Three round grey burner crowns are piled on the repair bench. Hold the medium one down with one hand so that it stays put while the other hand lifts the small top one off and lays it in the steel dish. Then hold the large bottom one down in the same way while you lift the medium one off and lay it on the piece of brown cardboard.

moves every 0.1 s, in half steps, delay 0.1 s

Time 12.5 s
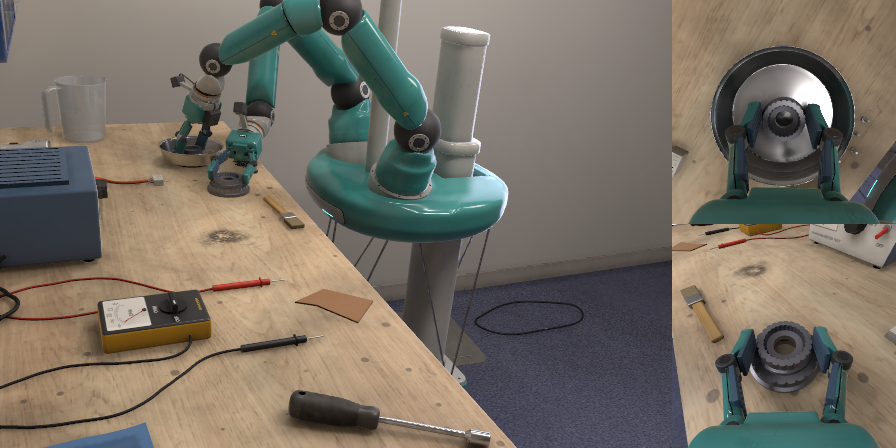C524 R451622589483532407402500518064e467543683 L422622632470592525564500577050e504537607

L501504497500500500514
R500504500 L502500499
R500500500
hold
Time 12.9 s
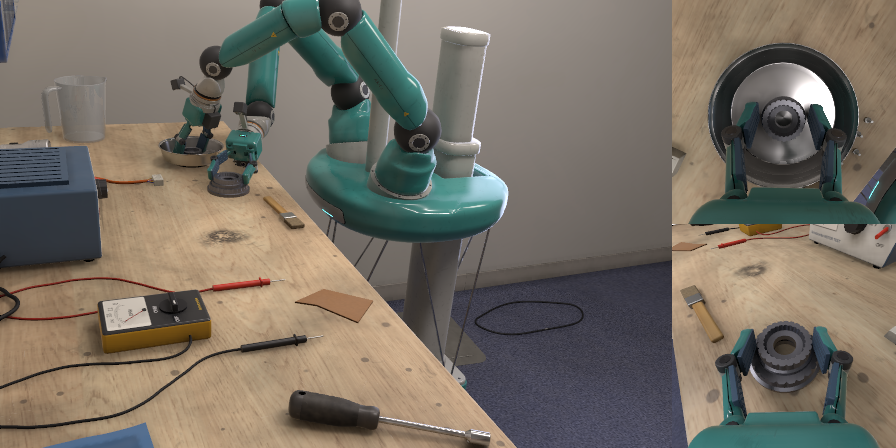C524 R451622589483533407402500518064e467543683 L423623632470592525564500577061e504537606

hold
hold
hold
R502500499500500500532 L502476499
L502450496
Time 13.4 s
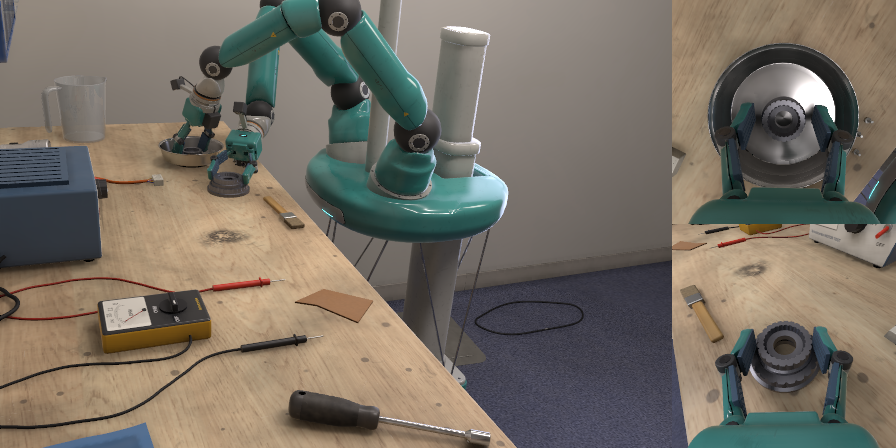C524 R451622589483533407402500518064e468543683 L423622631470592525564500577064e504537606

R503500501 L505426493498496501500
L508416482501490502500
R501496502 L508426454501486502500
L508446422501484502513
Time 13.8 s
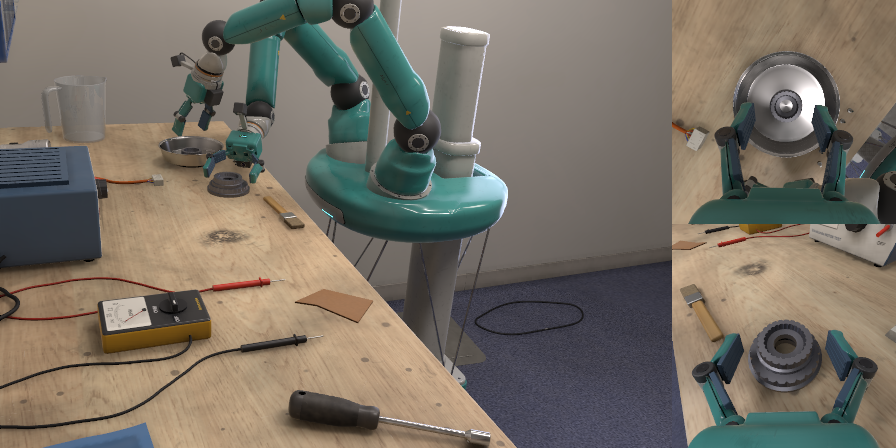C524 R451623589483533407402500518095e468543683 L424607628468592524560500580064e510533606

L507470404501482502500
L507484399501480502500
R502502499 L513494402501480502500
R501508497502500499500 L523496404500482504500
